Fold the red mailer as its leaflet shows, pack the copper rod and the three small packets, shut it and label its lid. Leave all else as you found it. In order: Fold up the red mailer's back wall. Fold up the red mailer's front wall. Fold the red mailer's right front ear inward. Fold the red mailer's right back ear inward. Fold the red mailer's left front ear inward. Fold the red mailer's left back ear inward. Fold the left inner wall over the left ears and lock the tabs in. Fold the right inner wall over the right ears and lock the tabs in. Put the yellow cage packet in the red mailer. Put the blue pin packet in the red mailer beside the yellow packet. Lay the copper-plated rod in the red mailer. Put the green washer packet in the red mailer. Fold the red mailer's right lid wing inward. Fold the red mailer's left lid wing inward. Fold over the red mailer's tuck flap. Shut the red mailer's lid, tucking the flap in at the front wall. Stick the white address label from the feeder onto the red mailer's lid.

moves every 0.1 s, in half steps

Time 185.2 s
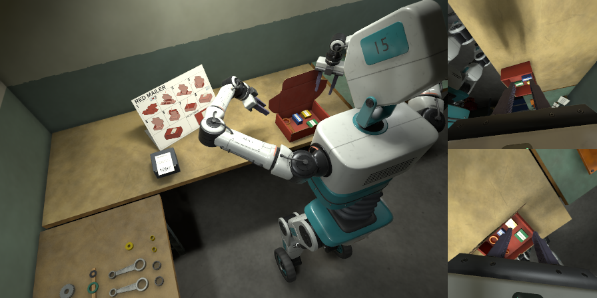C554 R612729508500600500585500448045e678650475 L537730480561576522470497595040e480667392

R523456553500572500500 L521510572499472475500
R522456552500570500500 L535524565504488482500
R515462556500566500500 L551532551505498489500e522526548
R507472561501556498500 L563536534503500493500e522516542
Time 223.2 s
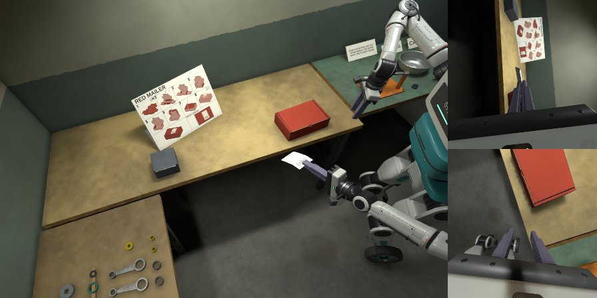C554 R643740474486599502513500599045e685651537 L570730402443525578486403521000e655691295

L534496607500510500500
L534496603498508500500
L532494605498508500500
L532496607500508498500
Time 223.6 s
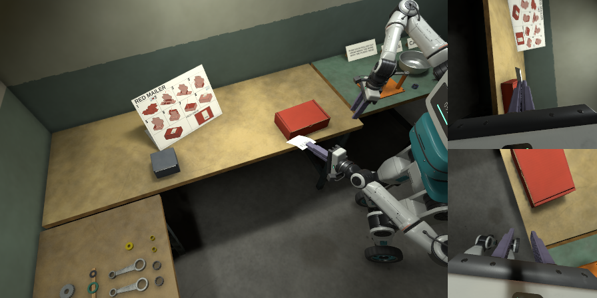C554 R643740474486599502513500599045e685651537 L577730423448527581486404523000e650708306

L532496605500508498500
L534496605498508498500
L536496607498508500500
L536498607498510500500
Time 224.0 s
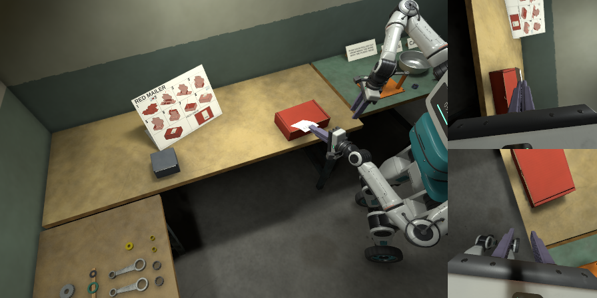C554 R643740474486599502513500599045e685651537 L585729449454528584487404525000e644718323

L534498607498510498500e471512585
L534496607498508498500e473506587
L534498605498508498500
L528506595498508500500
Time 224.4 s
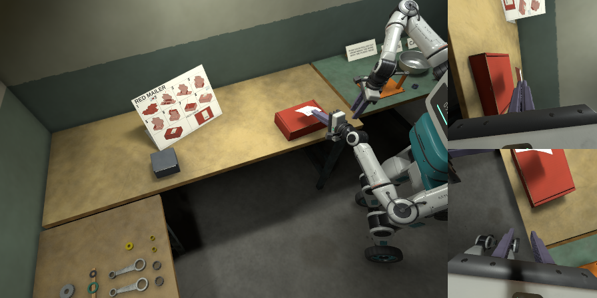C554 R643740474486599502513500599045e685651537 L593728473461530587487405528000e638720342

L519516583498506500500
L506524560
L497530536
L495524514
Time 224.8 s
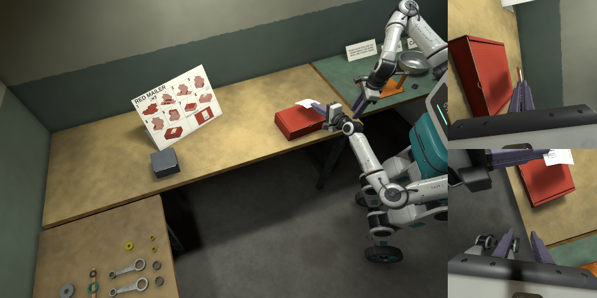C554 R643740474486599502513500599045e685651537 L595733487463531587488405529000e638721355

L498510504
hold
L500500500
hold
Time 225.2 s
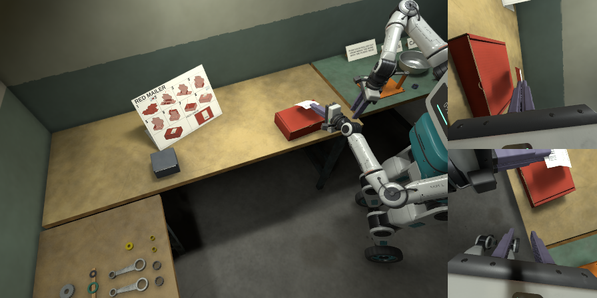C554 R643740474486599502513500599045e685651537 L595735487463531588488405529000e639722356

hold
hold
hold
R498500500
hold
